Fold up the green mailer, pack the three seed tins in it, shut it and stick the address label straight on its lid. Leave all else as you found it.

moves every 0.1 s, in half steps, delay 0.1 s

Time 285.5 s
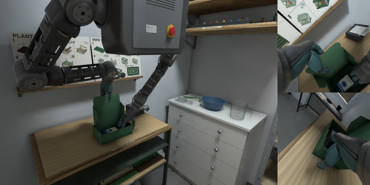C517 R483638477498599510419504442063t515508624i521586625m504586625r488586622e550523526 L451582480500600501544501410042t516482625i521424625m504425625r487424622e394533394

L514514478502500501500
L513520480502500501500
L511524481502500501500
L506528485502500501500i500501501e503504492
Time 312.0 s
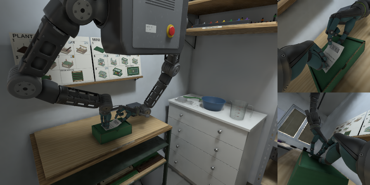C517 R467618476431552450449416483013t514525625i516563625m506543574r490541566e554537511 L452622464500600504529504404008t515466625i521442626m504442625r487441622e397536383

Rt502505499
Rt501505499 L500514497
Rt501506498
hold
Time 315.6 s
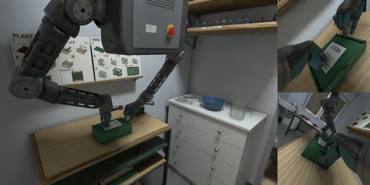C517 R483625488467591474428458445012t515528625i515566625m506543574r490541566e563517527 L452622465499600505529505405000t516459623i521444624m504444624r487441622e398536383

Lt499506502i500496502m499497502
L500512493t499507502i500495502m499497502
Ri500498500 Lt500508502m500496502
Ri500497500 L504512495
L518512509t500508502i500494502e512510521
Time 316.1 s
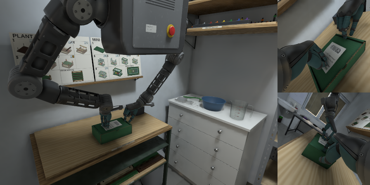C517 R483626487466590474428457445013t515528625i515568625m506543574r490541566e563519527 L452622465499600504529504405003t515462624i521444625m504443625r487441622e397536383

L539512524e525520536
L554512535t502506501i501493501e536526542
L558514533i501491502m500498501e542526541
L555514533t506500500i501491502e543524539
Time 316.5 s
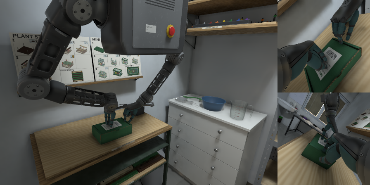C517 R483626487466590474428457445012t515528625i515567625m506543574r490541566e563519527 L459621470499600504529504405013t510470625i521443625m504441626r487441622e401539388

L549512531t508505500i501489501m500492501r500494500e539520534
L535512521t509515499i501478499m500483500r500487500e529514524
Ri501497500 L523512509t510515499i501476499m500481500r500487500
L509510502t506514499i500479499m500481500r500491500
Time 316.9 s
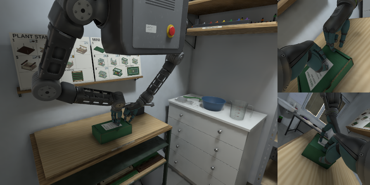C517 R483626487466590474428457445013t515528625i515568626m506543574r490541566e563519527 L467622476499600503529503404031t516477624i521430625m504433625r487433622e408542395

Lt503508499i500487499m500486500r500496500
Lt498498500i500493500m500489501
Ri500496499 L497508498t496495500i500494500r500498500
Ri500495499 L490506493t496490500i500504501m500500501
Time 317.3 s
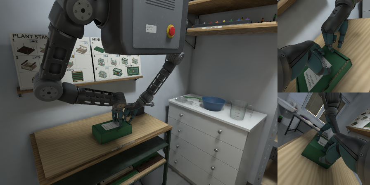C517 R483626488466590474428457445013t515528625i515568626m506543574r490541566e563519527 L468622476499600504529504404054t519487624i521414624m504421623r487426622e409543396

L482508487t497486499i499509501m500503501
L473508480t499487499i499511501m500505501
L463508473
Ri501494499 L451508466t498494499r500501500
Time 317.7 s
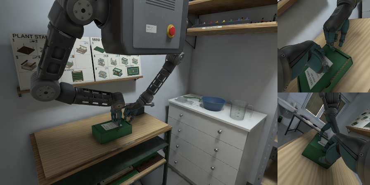C517 R483626487466590474428457445013t515528625i515568626m506543574r490541566e563519527 L466622475500600505529504404039t517475623i522418625m504424624r487425622e407542394

L451510461t499496499i499508499m500503500e467482471
Ri501494499 L456510462t500496499i499507499m500504500e470482473
L457510463t500497500e473482473
L461508466t499510502i500502501m500499501
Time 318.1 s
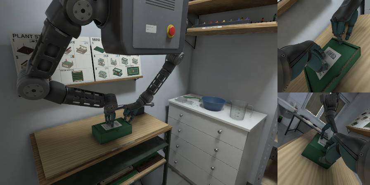C517 R483626487466590474428457445013t515528625i515567626m506543574r490541566e563519527 L457622468500600505529505404027t516469622i521426625m504428624r487426622e401539387

L464508468i500501501
Ri501493498 L472508474
L478510479t499508501m499498501
L485510486t499506501m499498501
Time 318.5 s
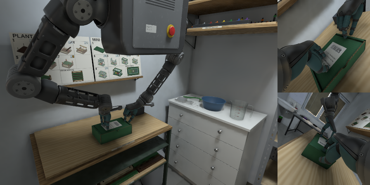C517 R483626487466590474428457445013t515528625i515567625m506543574r490541566e563519527 L451622464500600505529505404035t516477624i521426626m504427625r487426622e397536382

Lt499505501i499502500
Lm500498501
Ri501493499 L496510492
R506502502
R511480506 Lt499501500m500499501
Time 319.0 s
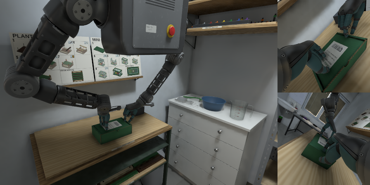C517 R483626487466590474428457445013t515528625i515567625m506543574r490541566e563519527 L450622463499600505529505404040t515482625i521427625m504426625r487426622e396535381

R517456510 Lt499500500
R531442523i500497500
R545442533i499504501 L498506493t499502499i500498500m500496501r500497500
R561448545i499505501e549436514 L498486493i500497500
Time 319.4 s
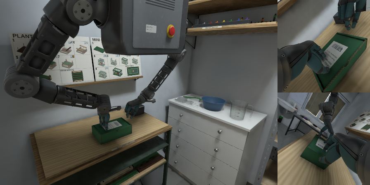C517 R486618490466591475428458445009t515528625i516560624m506543574r490541566e568512529 L450622463499600505529505404040t515482625i521427626m504426625r487426622e396535381

R566450549i499505501e548436509 L493464492m500496501
R558456546 L476454485t501500500m500499500
R547468535 L458462469m500501500
R525484516 L440472453m500501499e459452452
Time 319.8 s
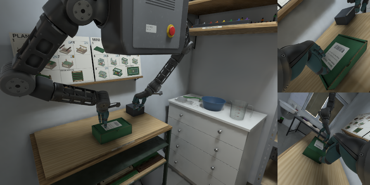C517 R499607500466591475428458445012t515528625i515566626m506543574r490541566e579499531 L448616461499600504529504404046t514484624i521424626m504422626r487423622e393532379

L429478448m500501499e459444445
R499500502 L424480444e464438438
L426480442e470436436
L429482445e476436438
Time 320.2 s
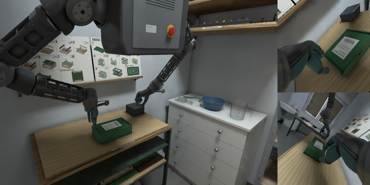C517 R503605502466591474428458445012t515528625i515566626m506543574r490541566e581497531 L434610450499600503529504404045t515483624i521424626m504423625r487423622e384520367

L432484447
L443486456500498500500
L457488468
L478494483
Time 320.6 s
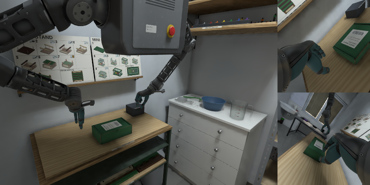C517 R502605502466591474428458445012t515528625i515566626m506543574r490541566e581497531 L419607439499600504529504405045t515483624i521424626m504423625r487423622e381508354

hold
hold
hold
hold
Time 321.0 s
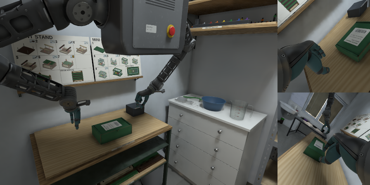C517 R503605502467591474428458445012t515528625i515566626m506543574r490541566e581497531 L417606437499600504530504405045t515483624i521424626m504423625r487423622e380505352

hold
hold
hold
hold
